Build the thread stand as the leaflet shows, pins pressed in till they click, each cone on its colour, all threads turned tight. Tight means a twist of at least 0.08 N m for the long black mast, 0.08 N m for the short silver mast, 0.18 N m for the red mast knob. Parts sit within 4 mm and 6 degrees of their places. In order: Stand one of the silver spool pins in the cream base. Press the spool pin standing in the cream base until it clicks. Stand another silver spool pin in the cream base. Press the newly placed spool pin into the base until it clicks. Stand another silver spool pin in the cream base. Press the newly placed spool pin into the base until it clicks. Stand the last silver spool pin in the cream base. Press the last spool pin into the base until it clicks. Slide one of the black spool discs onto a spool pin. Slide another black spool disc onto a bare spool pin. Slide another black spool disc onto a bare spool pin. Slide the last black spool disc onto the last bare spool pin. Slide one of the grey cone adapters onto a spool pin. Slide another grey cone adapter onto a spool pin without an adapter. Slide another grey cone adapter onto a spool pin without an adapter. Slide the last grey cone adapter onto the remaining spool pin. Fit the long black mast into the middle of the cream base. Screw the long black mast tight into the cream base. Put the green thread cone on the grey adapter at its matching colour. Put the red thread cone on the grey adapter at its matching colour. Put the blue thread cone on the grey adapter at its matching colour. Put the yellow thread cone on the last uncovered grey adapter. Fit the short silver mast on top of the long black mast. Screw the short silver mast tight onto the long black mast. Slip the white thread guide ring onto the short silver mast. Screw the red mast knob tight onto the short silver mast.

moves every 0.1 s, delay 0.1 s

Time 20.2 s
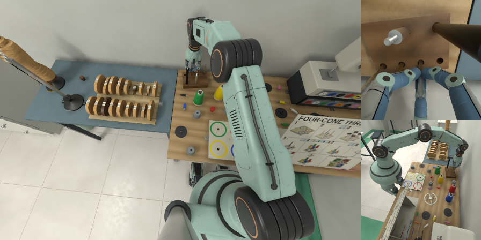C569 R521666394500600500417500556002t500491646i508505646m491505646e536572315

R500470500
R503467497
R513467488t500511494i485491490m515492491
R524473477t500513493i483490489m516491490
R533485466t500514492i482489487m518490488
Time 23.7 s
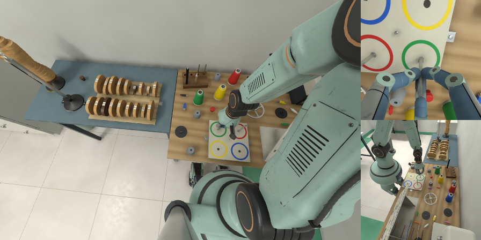C569 R554664303500600500414500552002t500491646i507504646m492505646e554518278

R500505500
R500505500
R500505500
R500504500
R500503500
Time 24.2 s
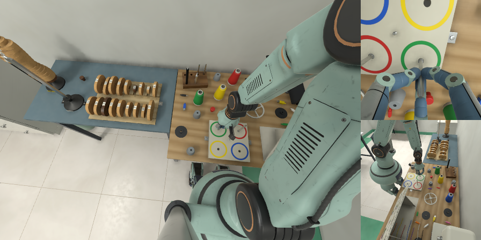C569 R554666303500600500414500552002t500491646i507504646m492505646e554519280

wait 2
R500501501i482490488m516490489
R500500501t500510494i487492491m512492492
R500500501t500504498i495497497m504497497
Rt500499500i501500500m499501500
Rt500497500i503502500m498502500
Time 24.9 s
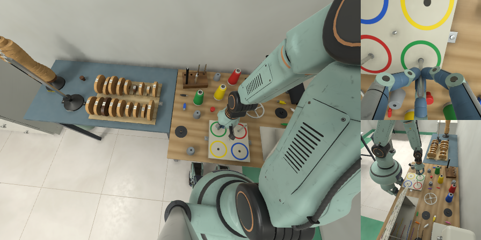C569 R554666303500600500414500552003t500491646i508504646m491504646e554519280

Rt500496500i503502500m497502500
hold
Ri502501500
Rt500499500i502501500
R500498500t500499500
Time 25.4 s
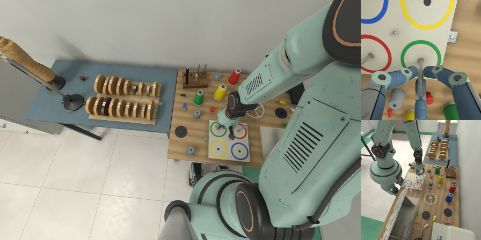C569 R554666303500600500414500552012t500486646i512507646m488507646e554520280

R500492500
R500485500
R500479500
R500476500t500501500i499499500
R500478501t500504499i496497498m504498498
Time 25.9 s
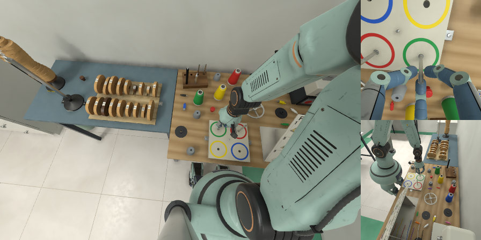C569 R554657303500600500414500552013t500486646i513507646m488507646e554514271

R501484501t500503500i497498500m502499500
R500492501t500504499i495497498m505497498
R500497500t500500501i500500501m500500501
Rt500504498i496498498m504498498
Rt500503501i498499502m501499502
Ri498499501m502499501
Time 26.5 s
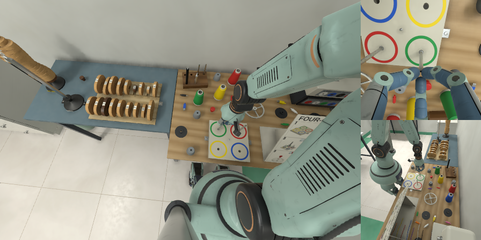C569 R554653303500600500414500552004t500490646i509505645m491505645e554512266

Rt500503501i498499501m502499501
Rt500505500i496498500m504498500
R500501500t500502499i497498499m502499499
R500503500t500505497i494496496m505497497
R500506500t500506497i493496496m506496497
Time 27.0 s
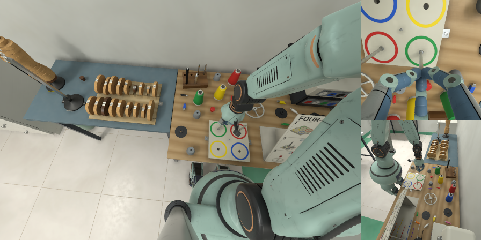C569 R554653303500600500414500552000t500493648i507504648m493505647e554512266

R500508500t500506498i494496497
R500508500
R500509500t500505497i493495496m507496496
R500511500
R500510500
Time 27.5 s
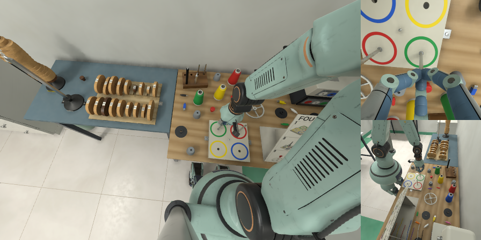C569 R554656303500600500414500552000t500495646i505503646m495503646e554513270

R500512499t500505498
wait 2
R500511500
hold
R500509500t500505498i495496497m506497497
R500497501499499500500t500502499i498499499m502499499
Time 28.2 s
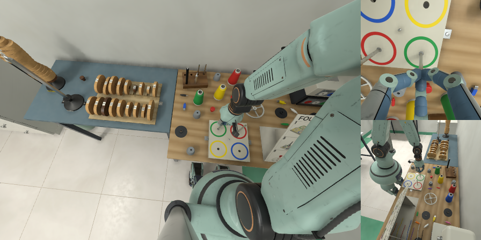C569 R554656304500600500414500552000t500494646i505504646m494503646e554513270

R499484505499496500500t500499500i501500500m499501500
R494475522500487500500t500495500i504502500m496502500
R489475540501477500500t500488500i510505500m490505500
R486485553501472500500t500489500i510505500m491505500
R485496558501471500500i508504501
